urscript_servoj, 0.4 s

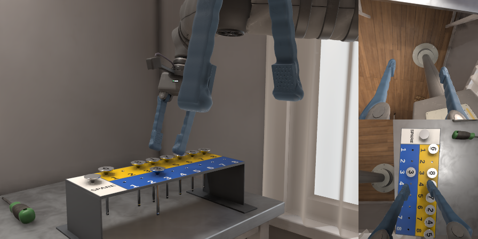R joints 96 -17 99 86 55 124 -2, 583 -368 161, 12 35 -93, 95 -31 1, 50. L joints 113 27 -85 122 -100 112 -148, 338 43 308, 0 0 -100, -48 -88 0, 124. Camera 270 425 336, 34 -93 -14, -94 -34 0
servoj([1.6699, -0.3034, 1.7225, 1.4938, 0.9630, 2.1650, -0.0386]) # right
rq_move(152) # right
servoj([1.9804, 0.4628, -1.4818, 2.1374, -1.7492, 1.9465, -2.5785]) # left
rq_move(0) # left

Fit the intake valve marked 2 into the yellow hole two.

servoj([1.6157, -0.1983, 1.6339, 1.3574, 0.9564, 2.0621, 0.0382]) # right
